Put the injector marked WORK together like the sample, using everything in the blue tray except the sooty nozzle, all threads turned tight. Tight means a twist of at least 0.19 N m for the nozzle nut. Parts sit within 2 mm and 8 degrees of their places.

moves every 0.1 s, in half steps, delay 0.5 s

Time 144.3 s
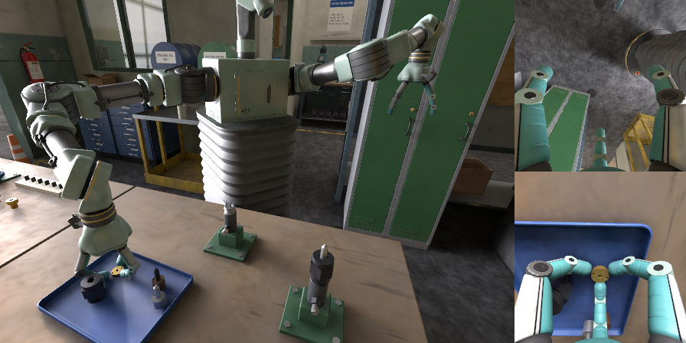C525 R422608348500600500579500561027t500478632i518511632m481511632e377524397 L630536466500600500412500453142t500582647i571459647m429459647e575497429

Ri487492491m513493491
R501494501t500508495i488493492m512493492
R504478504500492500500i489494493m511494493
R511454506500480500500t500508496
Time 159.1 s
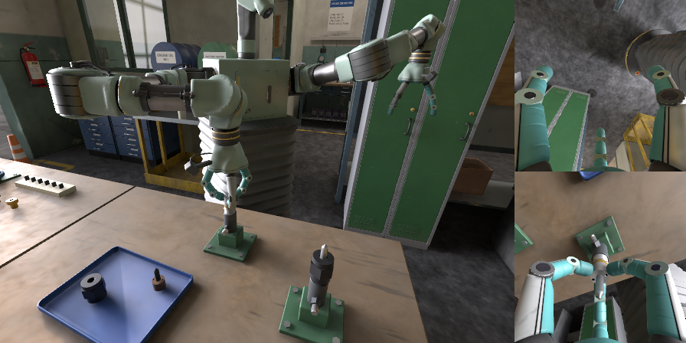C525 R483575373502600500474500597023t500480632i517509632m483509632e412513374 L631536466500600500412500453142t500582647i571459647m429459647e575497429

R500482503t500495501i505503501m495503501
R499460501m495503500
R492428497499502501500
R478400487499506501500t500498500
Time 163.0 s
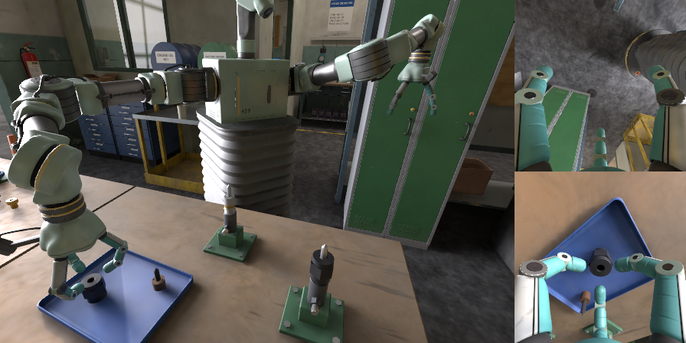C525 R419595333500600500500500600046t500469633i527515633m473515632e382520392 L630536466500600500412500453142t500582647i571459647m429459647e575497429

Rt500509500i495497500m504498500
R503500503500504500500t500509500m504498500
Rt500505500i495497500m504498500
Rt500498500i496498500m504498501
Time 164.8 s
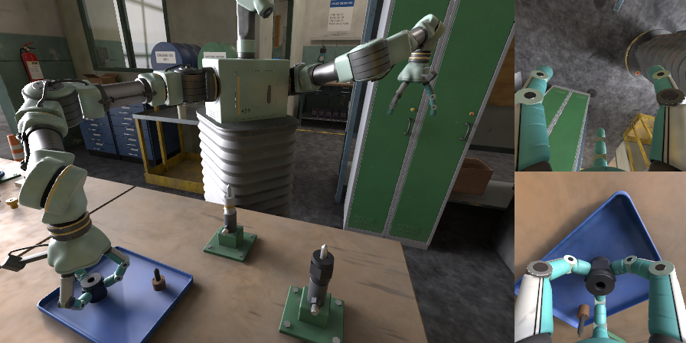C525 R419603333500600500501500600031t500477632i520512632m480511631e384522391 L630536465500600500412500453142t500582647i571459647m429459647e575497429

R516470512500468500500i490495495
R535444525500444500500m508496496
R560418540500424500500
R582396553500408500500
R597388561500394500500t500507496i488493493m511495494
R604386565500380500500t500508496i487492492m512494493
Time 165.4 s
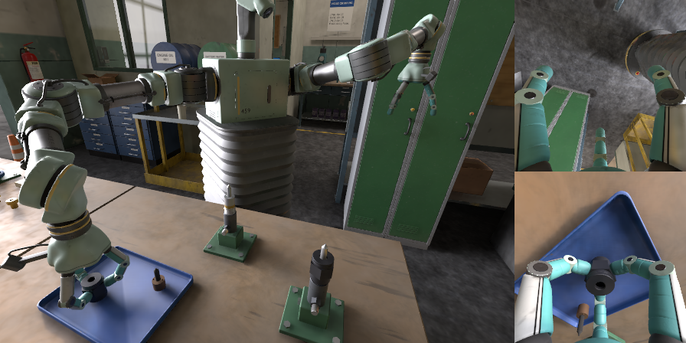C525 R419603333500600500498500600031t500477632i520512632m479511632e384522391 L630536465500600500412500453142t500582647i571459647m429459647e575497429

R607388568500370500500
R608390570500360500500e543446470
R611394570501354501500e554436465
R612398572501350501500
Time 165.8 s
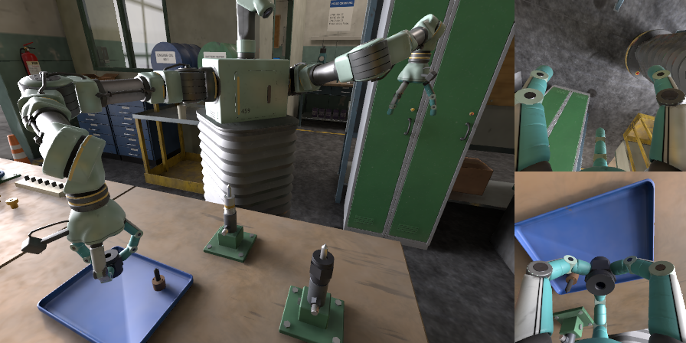C525 R429590339500600500457500590031t500477632i520512632m479511632e383518392 L630536466500600500412500453142t500582647i571459647m429459647e575497429

R615402572501348501500
R618408575500348500500
R620418578501352499500
R615442575501358499500
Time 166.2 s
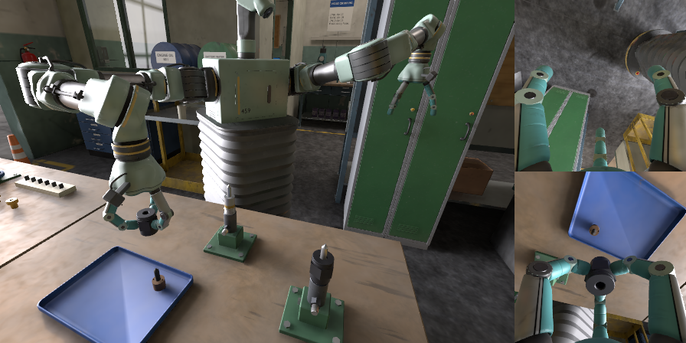C525 R447572350500600499407500537030t500477632i520512632m479511632e386512389 L630536465500600500412500453142t500582647i571459647m429459647e575497429

R601472565501366501500
R576514550500376500500
R548554532500388500500
R523576517501402499500
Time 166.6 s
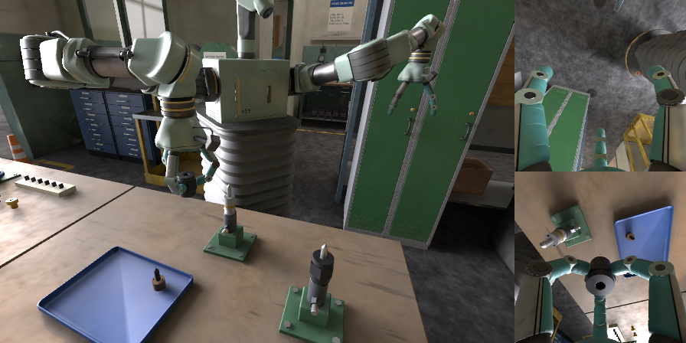C525 R466557362500600499411499454030t500477632i520512632m479511632e397500383 L631536465500600500412500453142t500582647i571459647m429459647e575497429

R508574509501416499500i488493493m511495494
R501554504501438499500
R500530503500462500500
hold
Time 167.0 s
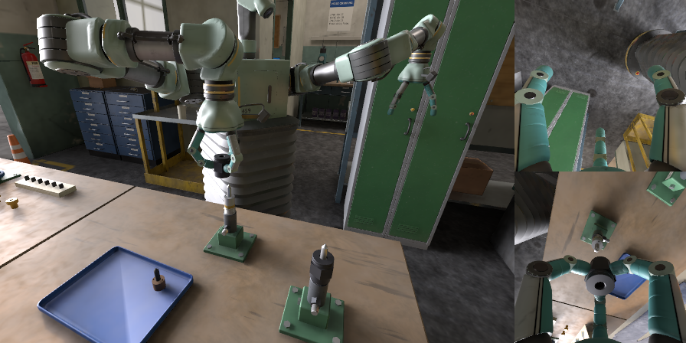C525 R481553372499600499468499405030t500477632i520512632m480511632e410493378 L631536466500600500412500453142t500582647i571459647m429459647e575497429

R500500503
hold
hold
hold
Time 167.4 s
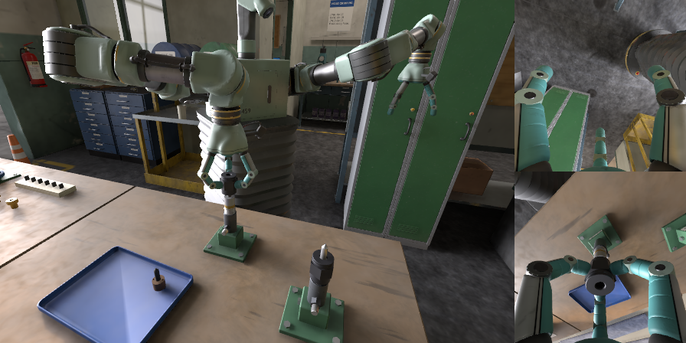C525 R483565373500600500513500401030t500477632i520512632m479511632e413498376 L631536465500600500412500453142t500582647i571459647m429459647e575497429

hold
hold
R500498503
hold
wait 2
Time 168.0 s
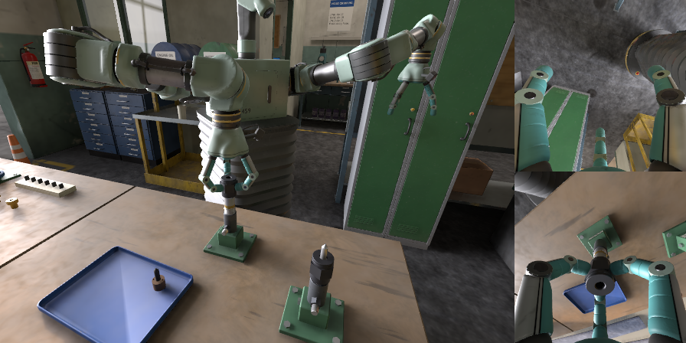C525 R483566373500600500517500402030t500477632i520512632m479511632e414498376 L631536466500600500412500453142t500582647i571459647m429459647e575497429

R500498503499500499500
R500502503
R500506503
R500508503
R500510503
R500512503
R500512503
R500512503
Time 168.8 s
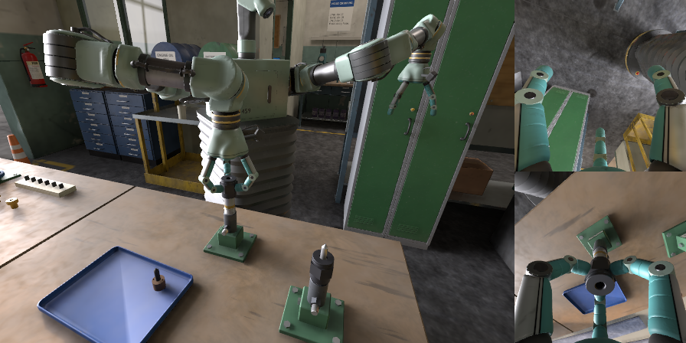C525 R483567373500600499517499401030t500477632i520512632m479511632e413499376 L631536466500600500412500453142t500582647i571459647m429459647e575497429

R500512503
R500512503i487494492m511496494
R500512503
R500510503
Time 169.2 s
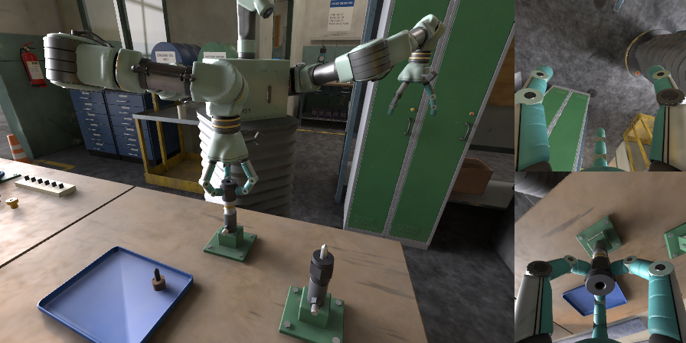C525 R483569373500600499517499401030t500477632i520512632m479511632e413500375 L631536466500600500412500453142t500582647i571459647m429459647e575497429

R500510503
R500510503
R500512503
R500512503
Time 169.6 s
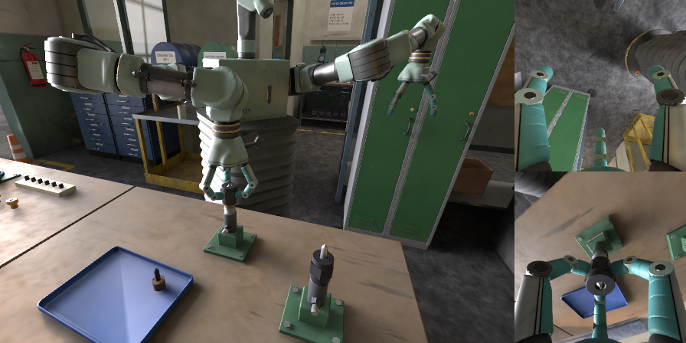C525 R483572373500600499517499401030t500477632i520512632m480512632e414501375 L631536466500600500412500453142t500582647i571459647m429459647e575497429

R499510501
hold
hold
hold
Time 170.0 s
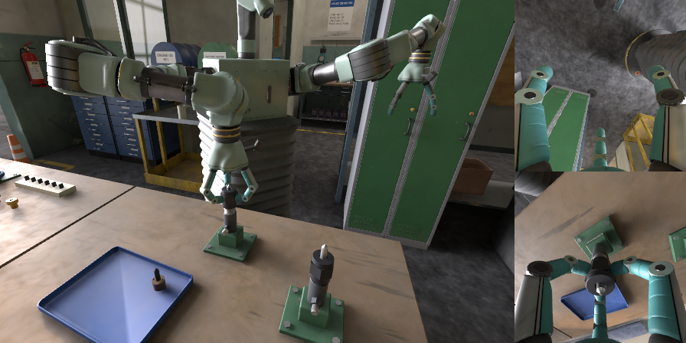C525 R483574373500600499517499401030t500477632i520512632m479512632e414503375 L631536466500600500412500453142t500582647i571459647m429459647e575497429

R499498501500546500500
R500498500500592500500
R500498500500630500500
R499498501500642500500e500516497
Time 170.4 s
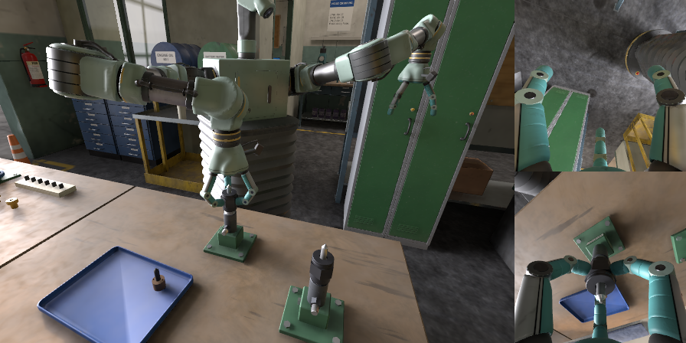C525 R483576373500600499517499401030t500477632i520512632m480512632e414504374 L631536466500600500412500453142t500582647i571459647m429459647e575497429

R499498501500646500500
R499498501500648500500
R499498501500648500500
R499498501500648500500
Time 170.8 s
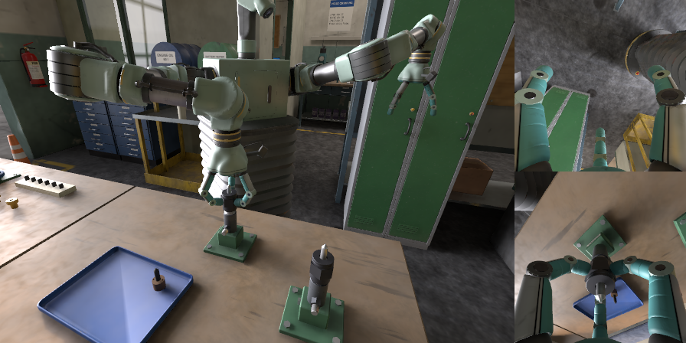C525 R483576373500600500488500401030t500477632i520512632m480512632e414505374 L631536466500600500412500453142t500582647i571459647m429459647e575497429

R497498503500648500500
R497498503500648500500
R497498503500648500500
R497498503500646500500
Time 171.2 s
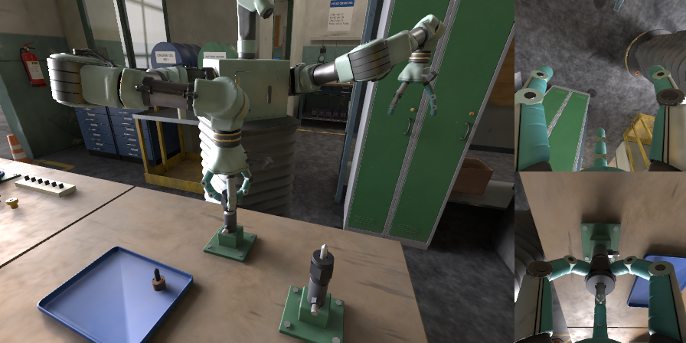C525 R483576373500600500419500441030t500477632i520512632m480512632e414508374 L631536466500600500412500453142t500582647i571459647m429459647e575497429

R498498504500646500500
R498498504500646500500
R498498504500648500500
R498498504500648500500
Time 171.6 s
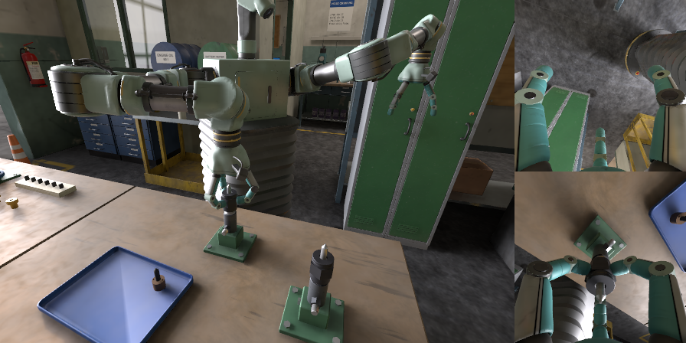C525 R483576373500600500402500521030t500477632i520512632m480512632e413512374 L631536466500600500412500453142t500582647i571459647m429459647e575497429

R500498503500648500500
R500498503500646500500
R500498503500646500500
R501498504500648500500
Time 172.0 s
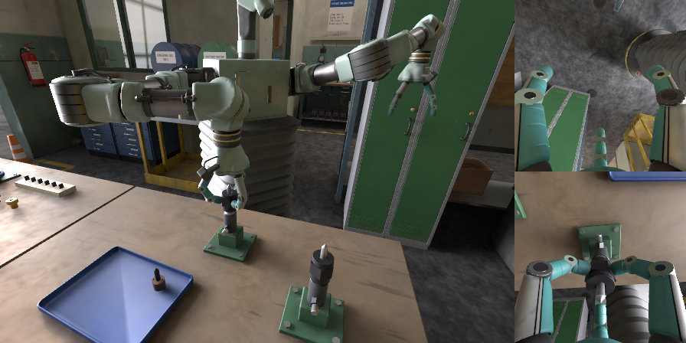C525 R483576373500600500449500586030t500477632i520512632m480512632e413517374 L631536466500600500412500453142t500582647i571459647m429459647e575497429

R501498504500648500500
R500498503500648500500
R501498501500646500500
R501498501500640500500t500506497i490495494m509496496
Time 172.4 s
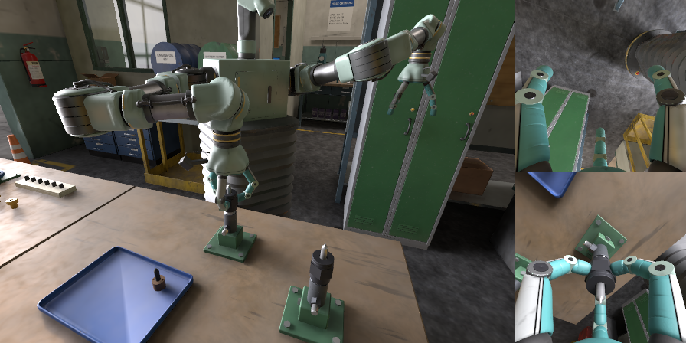C525 R483576373500600500530500595030t500477632i520512632m479512632e413522374 L631536466500600500412500453142t500582647i571459647m429459647e575497429

R501498501500602500500t500502499i496498498m503499499
R501498501500560500500t500499500i501500500m499500500
Rt500498500i501501500m498501500
Rt500497500i502502500m497502500
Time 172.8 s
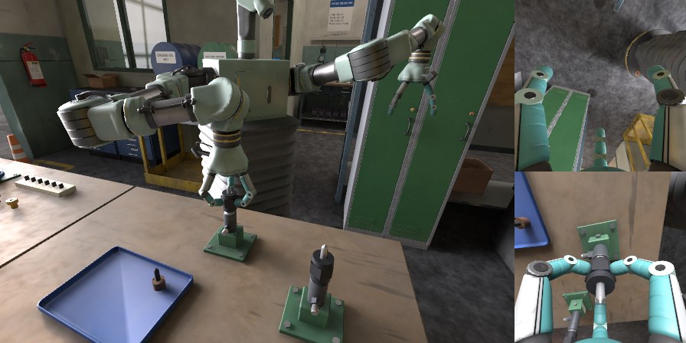C525 R483576373500600500591500542030t500477632i520512632m480512632e414527374 L631536465500600500412500453142t500582647i571459647m429459647e575497429

Rt500496501i503502500m496502500
R500498503t500494500i505503500m496502500
hold
Rt500497500
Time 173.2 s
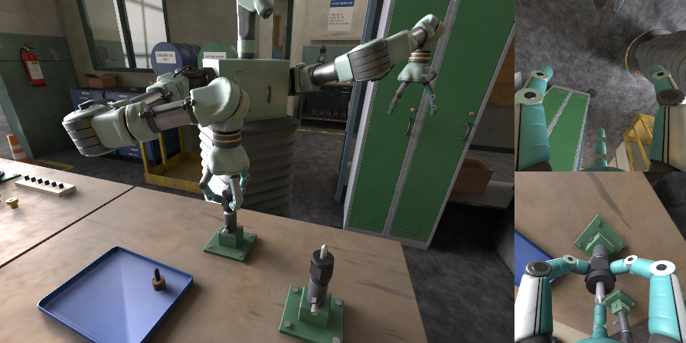C525 R483576373500600500599500488033t500476632i521512632m479512632e415532374 L631536466500600500412500453142t500582647i571459647m429459647e575497429

hold
R500498503499474499500
R500498503499428499500
R500496503500384500500
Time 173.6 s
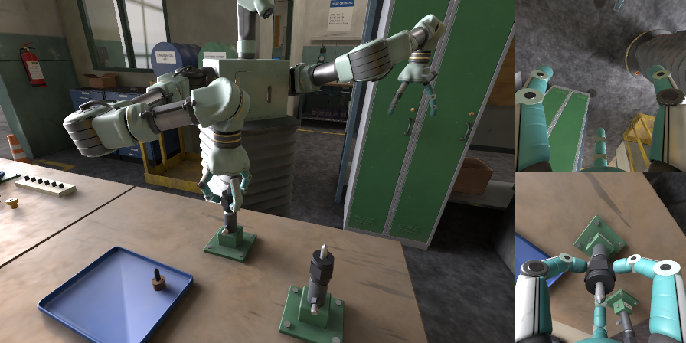C525 R483576373500600500599500486042t500470632i525515632m475515632e415532374 L631536466500600500412500453142t500582647i571459647m429459647e575497429

R500496503499358501500
R500496503499348501500
R500498503500346500500
R500498503500344500500
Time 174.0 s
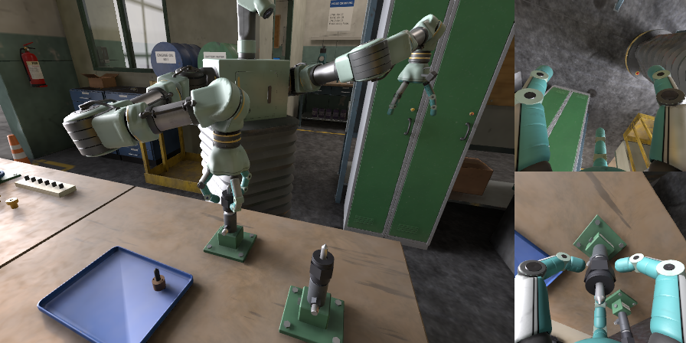C525 R483576373500600500600500493046t500469632i527516632m474515632e415532374 L631536466500600500412500453142t500582647i571459647m429459647e575497429

R500498503500346500500
R498496504500344500500
R498496504500346500500
R499496501500344500500
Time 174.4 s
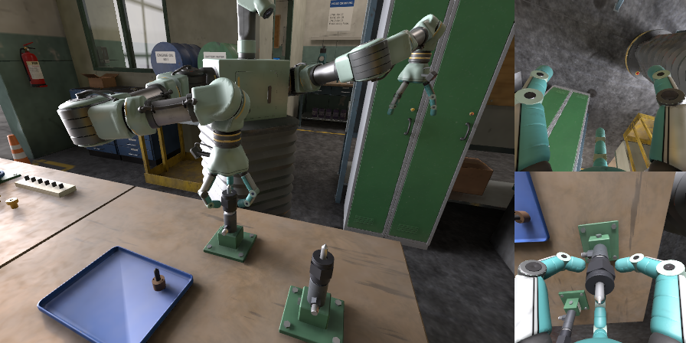C525 R483576373500600500576500565046t500469632i527516632m474515632e414527374 L631536466500600500412500453142t500582647i571459647m429459647e575497429

R499498501500346500500
R499498501500344500500
R499498501500346500500
R500496503500344500500
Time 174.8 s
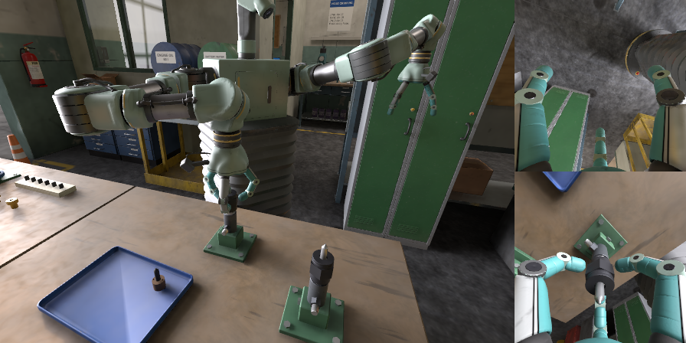C525 R483576373500600500498500600046t500469632i527516632m474515632e413521373 L631536466500600500412500453142t500582647i571459647m429459647e575497429

R500496503500344500500
R500496503500344500500
R500498503500346500500
R500498500500346500500
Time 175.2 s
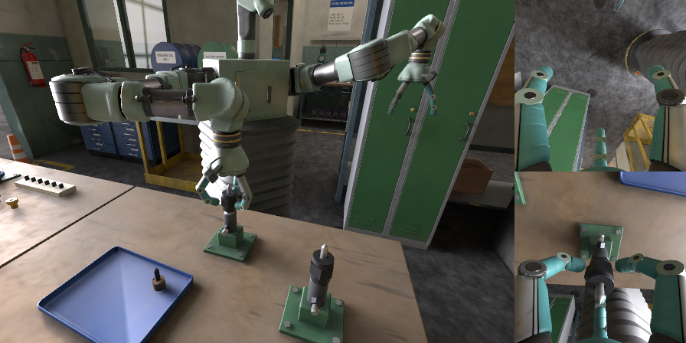C525 R483576373500600500422500562046t500469632i527516632m474515632e413516374 L631536466500600500412500453142t500582647i571459647m429459647e575497429

R500496500500346500500
R501496501500344500500
R500496503500344500500
R500498503500344500500e511470501
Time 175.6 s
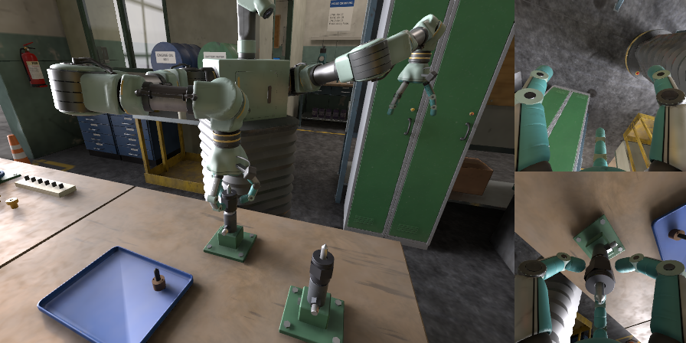C525 R483576373500600500402500479046t500469632i527516632m474515632e413511374 L631536466500600500412500453142t500582647i571459647m429459647e575497429

R500498503500344500500
R500496503500370500500t500507500i496497500m504498500
R500498503500414500500t500510500
R500498503500458500500
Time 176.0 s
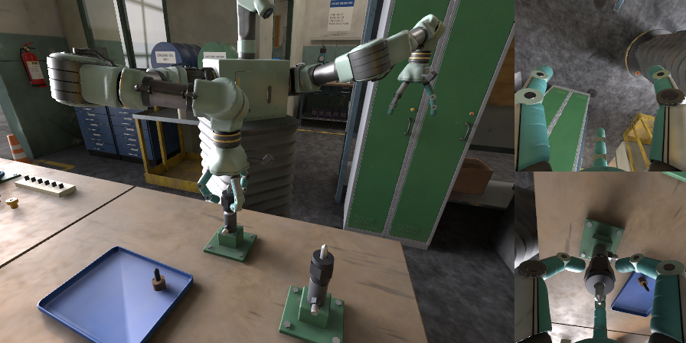C525 R483576373500600500454500411046t500469632i527516632m474515632e414507374 L631536466500600500412500453142t500582647i571459647m429459647e575497429

Rt500504500i496498500m504498500
Rt500497500i496498500m504498500
Ri496498500m501499500
Rt500505497i493496496m507496496
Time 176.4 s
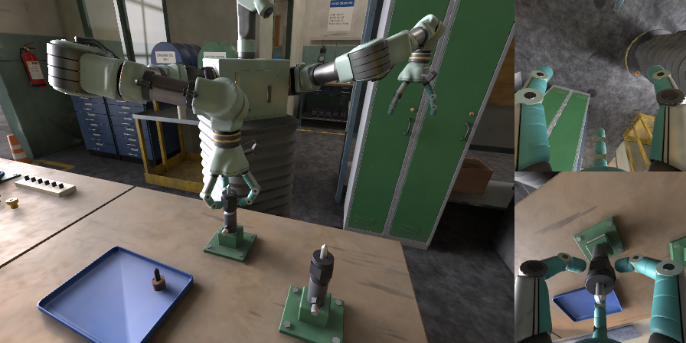C525 R483576373500600500533500406041t500472632i526515632m475514632e414503374 L631536466500600500412500453142t500582647i571459647m429459647e575497429

Rt500512494i485492490m515492490
R500498503500508500500t500512494m515492490
R500496503500548500500t500509495i488493492m512493492
R499496501500596500500m511493494
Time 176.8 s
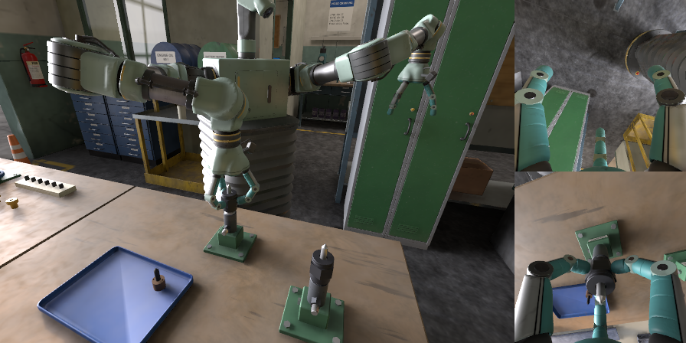C525 R483576373500600500544500410034t500475633i522512633m479512633e415502374 L631536466500600500412500453142t500582647i571459647m429459647e575497429

R499496501500634500500t500508496i489494493m510494494
R499496501500650500500t500507496i489495494
R499496501500654500500t500508496
R499496501500654500500t500509495i488494493m511493493
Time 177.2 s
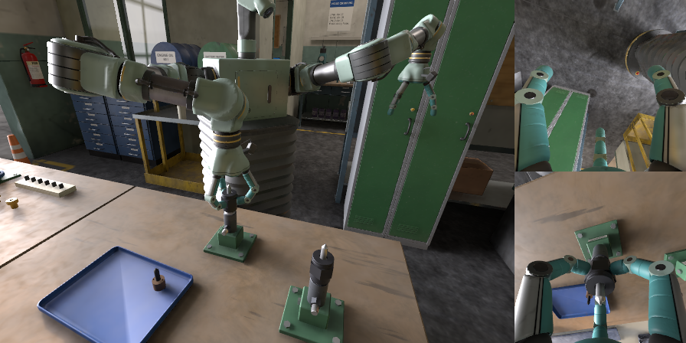C525 R483577373500600500542500409030t500477632i520511632m480512631e415502374 L631536466500600500412500453142t500582647i571459647m429459647e575497429

R500496503499654501500i487494492m512493492
R500496503499656501500t500510494
R500496503499656501500t500510495
R500496503499656499500t500509495
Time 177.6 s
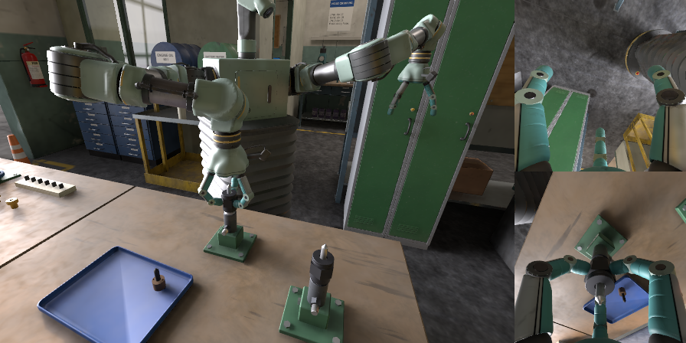C525 R483577373500600500472500404031t500476632i520511632m480512631e414505374 L631536466500600500412500453142t500582647i571459647m429459647e575497429

R500496503499656499500
R498496504500656500500
R498496504500656500500
R500496503500654500500
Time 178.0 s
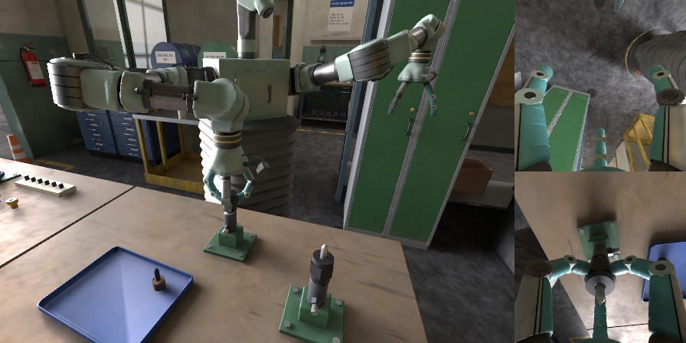C525 R483577373500600500408500460030t500477632i520511632m480512631e414509374 L631536466500600500412500453142t500582647i571459647m429459647e575497429

R500496503500654500500
R500496503500654500500
R500496503500656500500e509524498
R500496503500656500500i488494493m511493493
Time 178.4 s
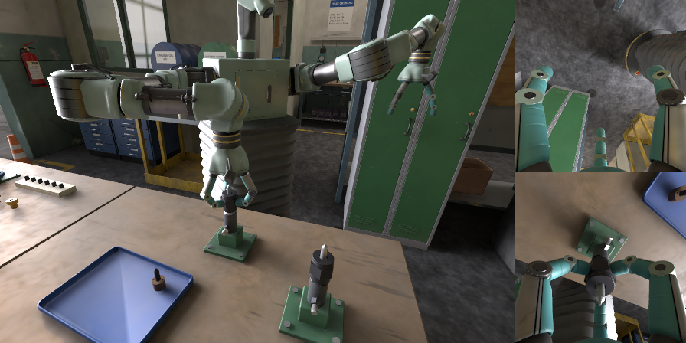C525 R483577373500600500411500546030t500477632i520511632m480512631e413514374 L631536466500600500412500453142t500582647i571459647m429459647e575497429

R500496503500656500500
R500496503500656500500
R500496503500656500500
R500496503500654500500
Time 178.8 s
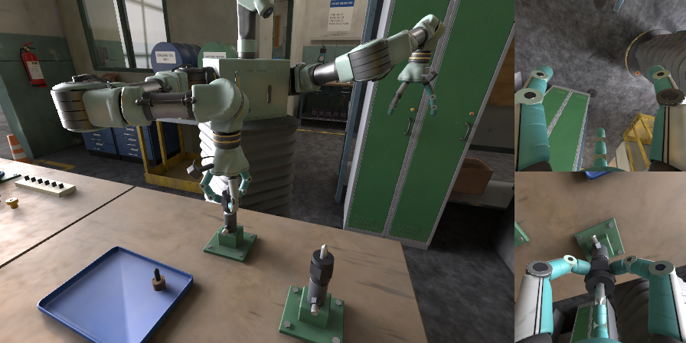C525 R483577373500600500478500598030t500477632i520511632m480512631e413519374 L631536466500600500412500453142t500582647i571459647m429459647e575497429

R500496503500654500500
R500496503500648500500t500506497i491496495m509495495
R500496503500610500500t500502499i497498499m503498499
R500496503500564500500t500499500i501500500m499500500
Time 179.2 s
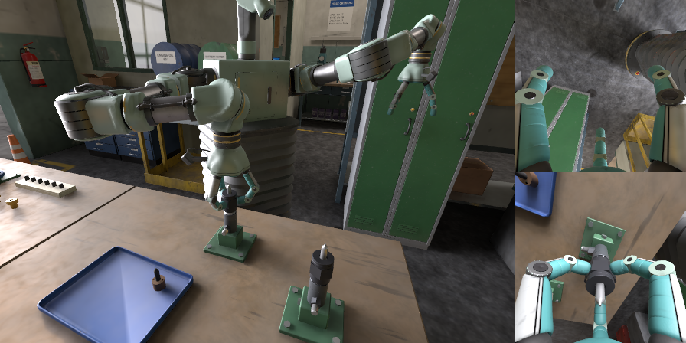C525 R483577373500600500561500579030t500477632i520511632m480512631e413524374 L631536465500600500412500453142t500582647i571459647m429459647e574497429

Rt500498500i502501500m498501500
Rt500497500i502502500m497501500
Rt500496500i503502499m497502499
Rt500495500i504503500m495502500
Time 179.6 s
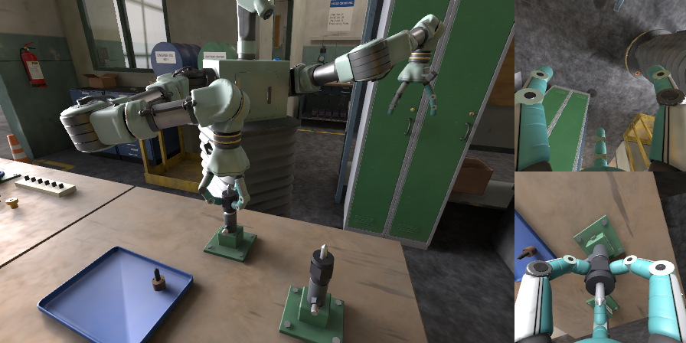C525 R483577373500600500600500505031t500477632i520512632m480512632e414530374 L631536466500600500412500453142t500582647i571459647m429459647e574497429

hold
hold
R500496503500452500500m499501501
R500496503500402500500
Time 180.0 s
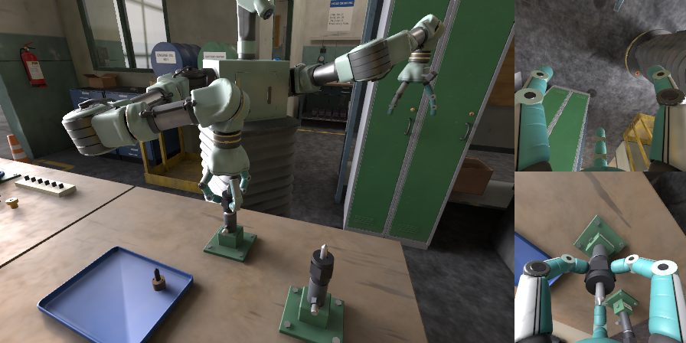C525 R483577373500600500599500487036t500474632i523513632m477513632e415531374 L631536466500600500412500453142t500582647i571459647m429459647e574497429

R500496503500362500500
R500498503500350500500
R500498503500346500500
R500498503500346500500
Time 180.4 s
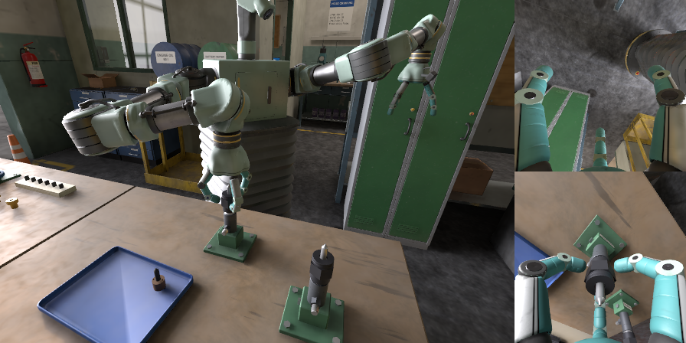C525 R483577373500600500599500488045t500469632i526515632m473515632e415531374 L631536466500600500412500453142t500582647i571459647m429459647e574497429

R500496503500346500500
R500496503500346500500
R500496503500344500500
R499498501500344500500
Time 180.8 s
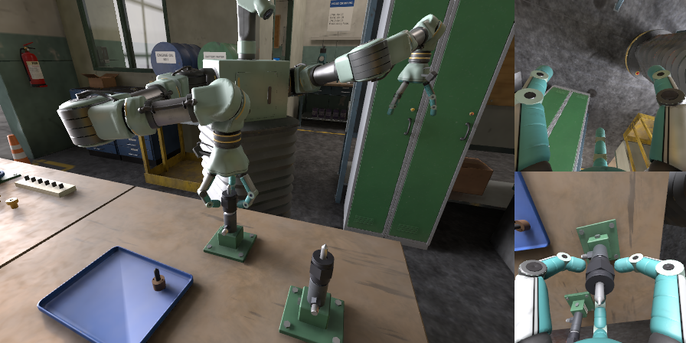C525 R483577373500600500582500557045t500469632i526515632m473516633e414527373 L631536466500600500412500453142t500582647i571459647m429459647e574497429

R499498501500344500500
R499498501500346500500
R499496501500346500500
R500496503500344500500
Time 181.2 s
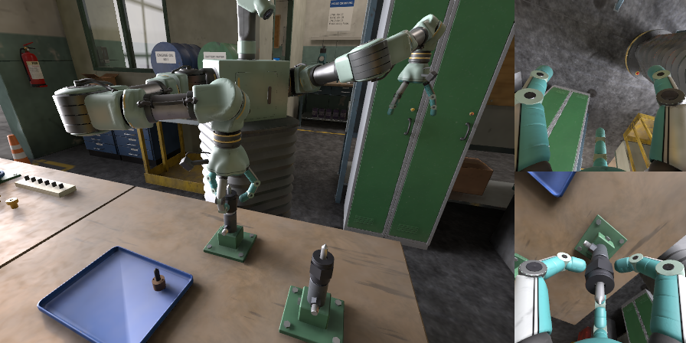C525 R483577373500600500509500600045t500469632i526515632m473516633e413521373 L631536466500600500412500453142t500582647i571459647m429459647e574497429

R500496503500344500500
R500496503500344500500
R500498503500346500500
R500498503500344500500
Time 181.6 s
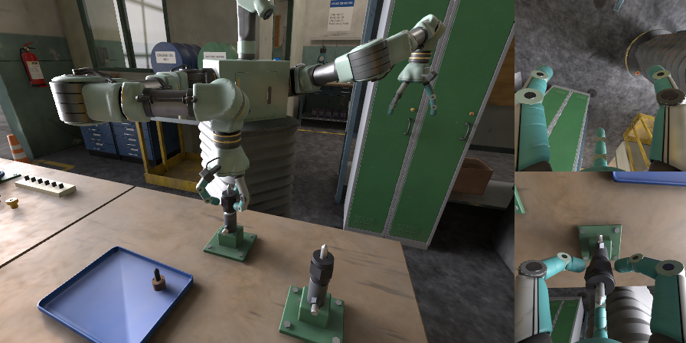C525 R483577373500600500428500570045t500469632i526515632m473516633e413516373 L631536466500600500412500453142t500582647i571459647m429459647e574497429

R500498503500344500500
R499496501500344500500
R499496501500346500500
R501496501500346500500
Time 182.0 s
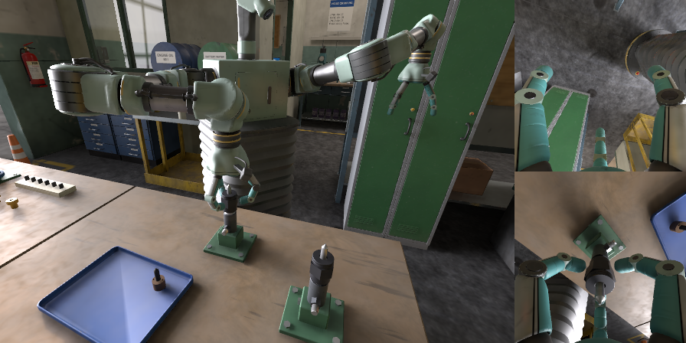C525 R483576373500600500401500489045t500469632i526515632m473516633e413512374 L631536466500600500412500453142t500582647i571459647m429459647e574497429

R501498501500346500500e513472499
R501498501500352500500t500503501i497498501m504498500
R499498501500390500500t500509501i496498501m504497500
R500498503500436500500t500509500i496498500m504497500
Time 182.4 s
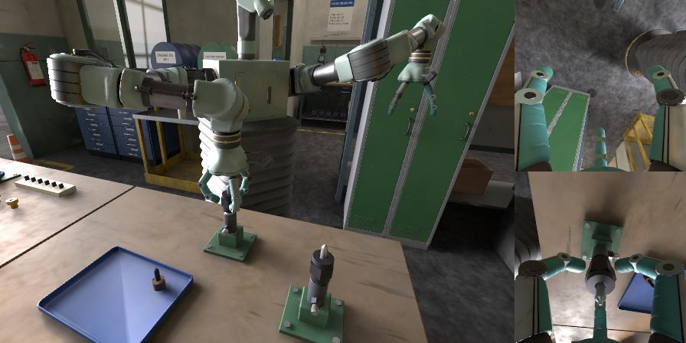C525 R483577373500600500445500416045t500469632i526515632m473516633e414508374 L631536466500600500412500453142t500582647i571459647m429459647e574497429

Rt500505500i495497500m504497500
Rt500498500i495497500m505498500
Rt500501498i496497498m504498498
Rt500509494i489493492m512494492
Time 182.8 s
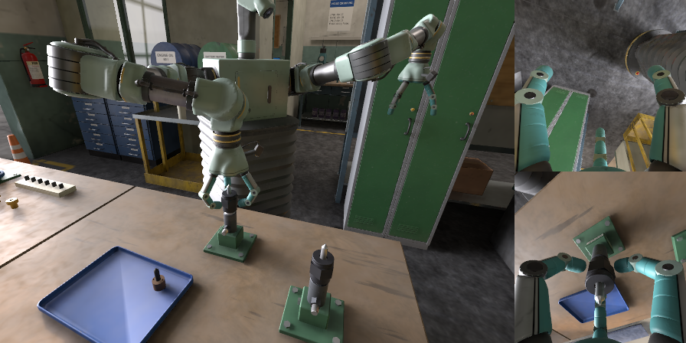C525 R483576373500600500527500404043t500471633i525515633m475515633e414503374 L631536466500600500412500453142t500582647i571459647m429459647e575497429

Rt500515491i482490486m518490486
hold
R500494503500526500500t500512493i484491489m515491490
R499494501500572500500t500512494i485492490
